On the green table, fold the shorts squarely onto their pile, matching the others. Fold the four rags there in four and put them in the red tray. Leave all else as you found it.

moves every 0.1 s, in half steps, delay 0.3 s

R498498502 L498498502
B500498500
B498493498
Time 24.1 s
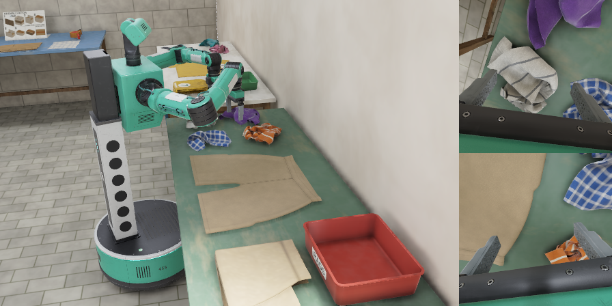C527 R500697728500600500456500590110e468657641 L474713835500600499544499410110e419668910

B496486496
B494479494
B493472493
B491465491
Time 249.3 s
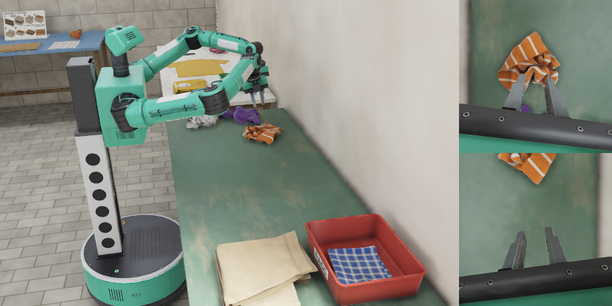C527 R529685730519597512597479515028e480645640 L532687771511597481401509485029e448628834

R491510505498500496500 L500506514504484504500
R491514507499502494500 L502508516504478504503
R491520507499502492500 L504512521504472504500
R489522507499502490500 L503512525505468507500
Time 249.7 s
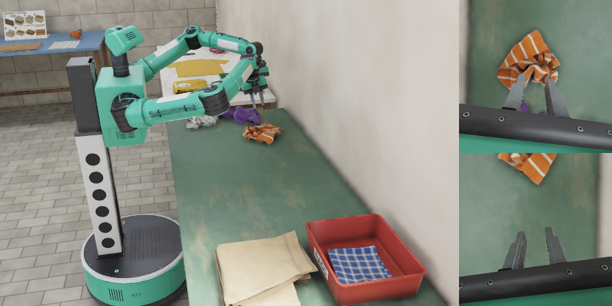C527 R528686730520597511596478515028e480646639 L533688773511598483403507479029e448627834

R487522509497502490500 L503514527505466509500e508498483
R487524511497500492500 L505514525505466509500
R487524511499500492500 L505514525505466507500
R489524511499502490500 L503514525505466507500
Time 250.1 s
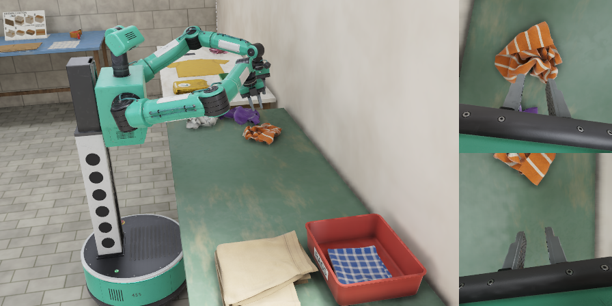C527 R526691732527596510595472514028e481647639 L534691778509599488409504458032e448627833

R491522511499502490500 L503514523505466507500
R490522513497502490500 L504516521505466507500
R490524513497502492500 L502518520507466507500
R490524513499500492500 L504516521507466509500
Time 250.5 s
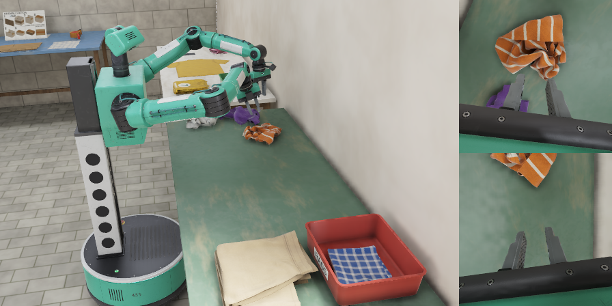C527 R524696734534594509593466513028e481648640 L535694783506600494422501437032e449627831

R492522513499500490500 L504516521505466507500e517526490
R494522513499502490500 L502516518503466506500
R494522515499502492500 L502518518502466504500
R494522515499500494500 L502518518502466502500
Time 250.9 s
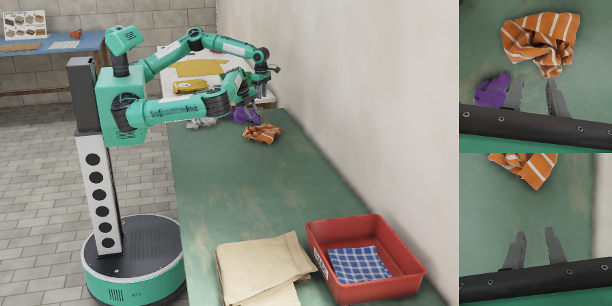C527 R523702737540591507591460513028e482649642 L537698787502600499441500420032e452630828

R496524516500500496500 L502518514502466500500
R496524516500500496500 L502516514500466498503
R496522516501500494500 L502518516500466498500
R494520517501500494500 L502520516500464500500
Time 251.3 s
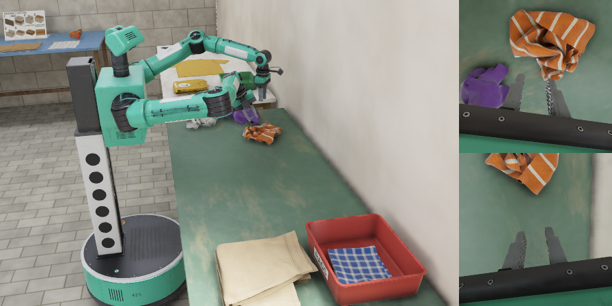C527 R522707740544590506589455513028e483651646 L538703791500600500462500407032e453632829

R494520517501500494500 L502520514500464500500e509528505
R496522518501500494500 L502520514500464500500e507532511
R496522518501498494500 L502520516500466500500
R494522519 L500520514500466500500
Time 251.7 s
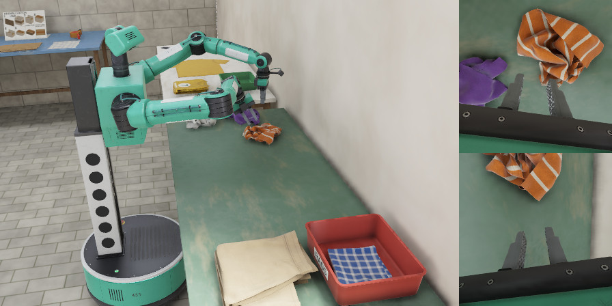C527 R522712744548587506587451512028e485654649 L539708794500600500491500400035e453635830

R494522519503500494500 L501520512500466500500
R494522519503500494500 L501520512500464498500
R494522519501500494500e505510525 L503520510500464498500
R495520522501500494500e505508527 L501522510500466500500
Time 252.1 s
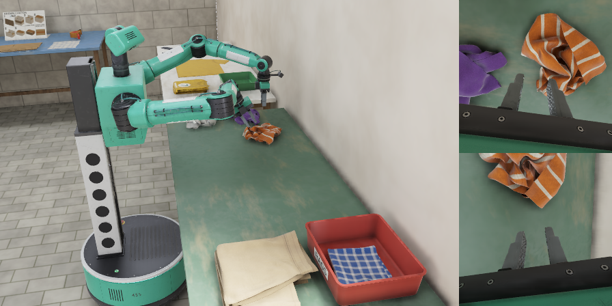C527 R521717748551586507585449512028e486656652 L539712797500600500513500401035e454638832

R495520522501500494500 L501522510500466500500e510530501
R495520522501500494500 L501522510500466500500e507532505
R494518519 L501518508500468500500
R496514516500500496500 L499516506500474500500
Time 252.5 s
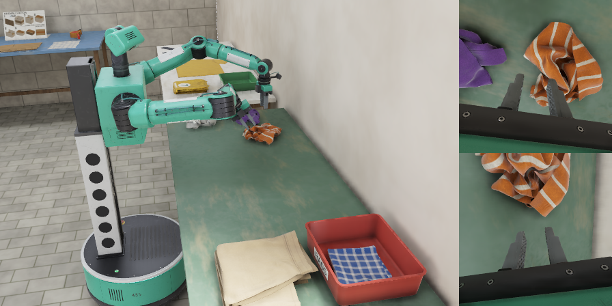C527 R521722752554584508583445512028e487658657 L540717799500600500538500407035e454641833

R497512512 L500512504500480500500
R497506508 L500506502500486500500
R498502504500500498500 L498502502
hold
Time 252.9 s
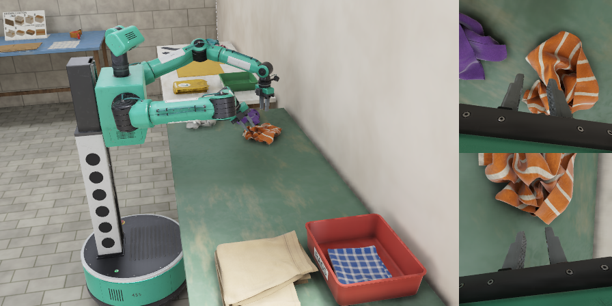C527 R520726756556582508581443512028e487660661 L541721801500600500555500417035e455644834

hold
hold
hold
L498496498
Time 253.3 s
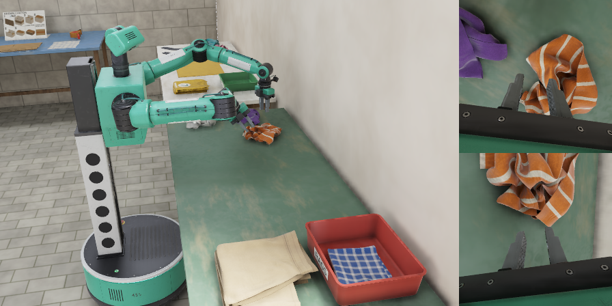C527 R520726757557582508581443512028e487661662 L541721801500600500557500418035e455645834

R498496496
L498496496
R498498498
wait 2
R501498494502496498500 L498502500
R501498490502492498500 L498504500
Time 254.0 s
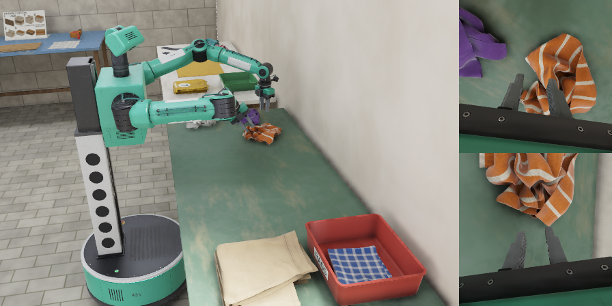C527 R520726756557582508581442512028e487661662 L541721801500600500557500418035e455644833

R502500484502486496500 L496508500
R504502482503480494500 L496510500500498498500
R507504479503476492500 L496516500
R508506481505472491500 L498518498
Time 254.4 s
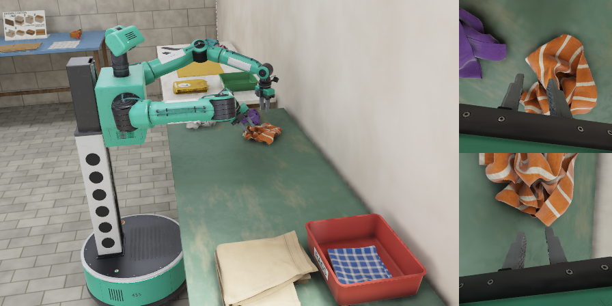C527 R521726755558581512579441516028e487661658 L541722801500600500557500418035e455645834

R510508483505470491500 L498520500
R512510487505472491500 L498518500500498500500
R513514491505472491500 L498518500e507510489
R515516494505470493497 L498518500e507510489
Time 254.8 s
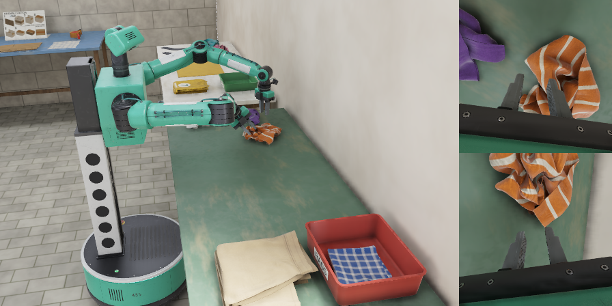C527 R523728751559576526571436528028e485663647 L541726801500600500558500419035e456647834

R517518496505470493500 L498518500502498500500
R516518500505470491500 L496518500
R514522500505472491500 L496520500
R516524502503474490500e495512487 L498518500e506528501
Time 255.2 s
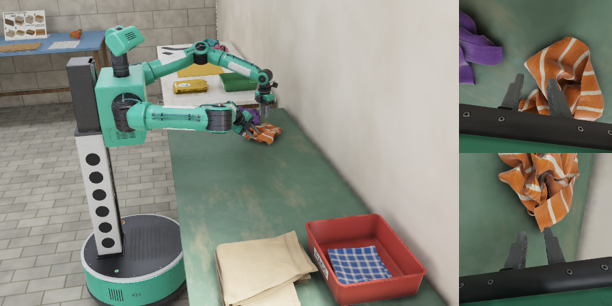C527 R526731750557572541560430540025e483666639 L541730801500600500559500420035e456648833

R515526506503482494500 L498516500e506532503
R515528514 L498514502500498500500e504526500
R509528513 L496510502e504520498
R507520511 L498506500e505514495
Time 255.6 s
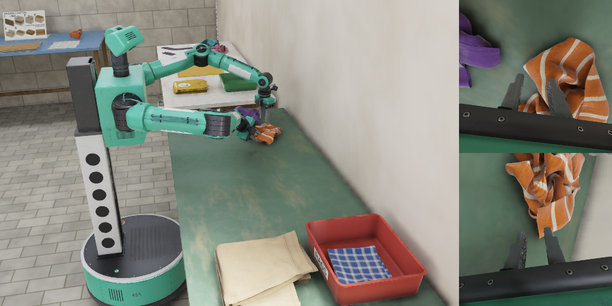C527 R530736750553567552547426547025e482669636 L541734800500600501560501420035e457652834

hold
hold
hold
hold
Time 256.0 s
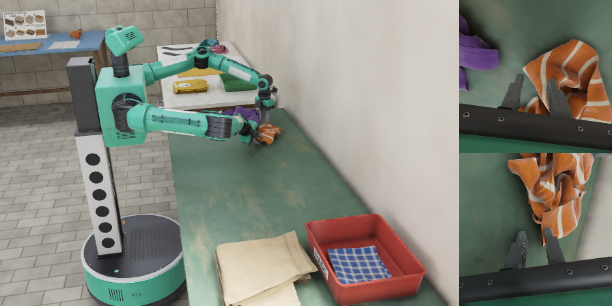C527 R532741752552567553547426547025e483672638 L541737801500600501560501420035e457654834

hold
hold
R498500502
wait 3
R498498502 L496502502
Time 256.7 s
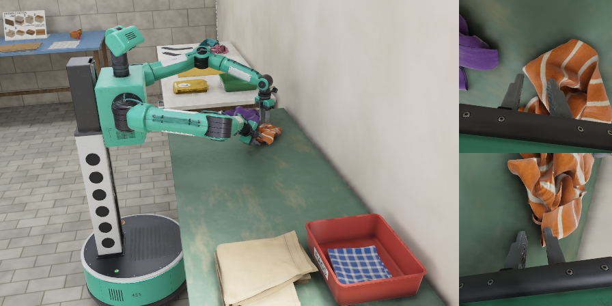C527 R532741753552567553547426547025e483672639 L541737801500600501560501420035e457654834

R500498504 L496506502
R503498506 L498512502
R507498509 L498516500
R511498511 L498522500
R512498516 L498524500
R512496518 L498524502
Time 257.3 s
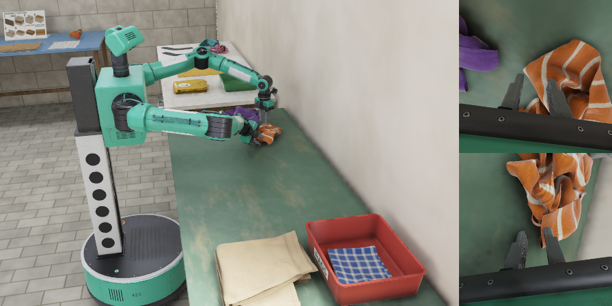C527 R533741754552567553547426547025e484672640 L541739801500600501560501420035e457656834

R512496518 L498522500
R512498516 L498520500
R513498514 L498516500
R509498509 L498510500
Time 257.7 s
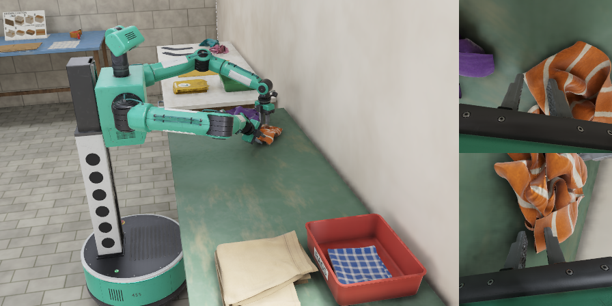C527 R536741757552567553547426547025e485672644 L541745801500600501560501420035e458659834

R505498505 L498506500500500500497
R502500502
hold
L496502500500500500500
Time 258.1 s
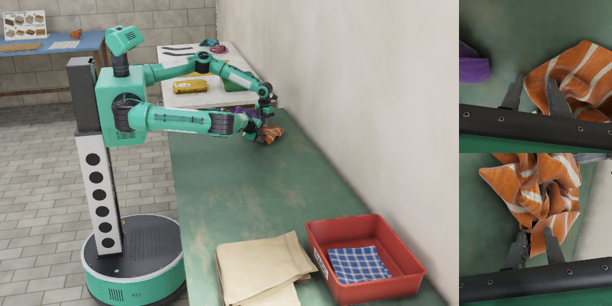C527 R539741759552567553547426547025e486672647 L541747801500600500560501420035e458661834

hold
hold
hold
R498498500500500500495 L496502502500500500494
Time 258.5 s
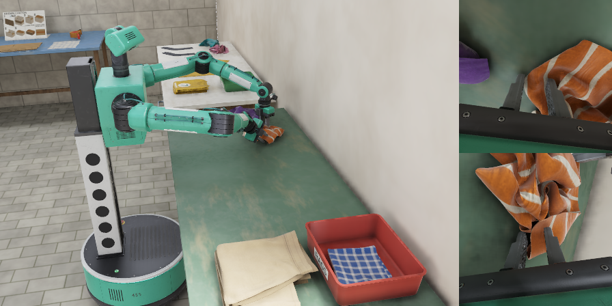C527 R539741760552567553547426547025e486672647 L541747801500600500560500420032e458661834

hold
hold
hold
R498498500500500500496 L496502500500500502495
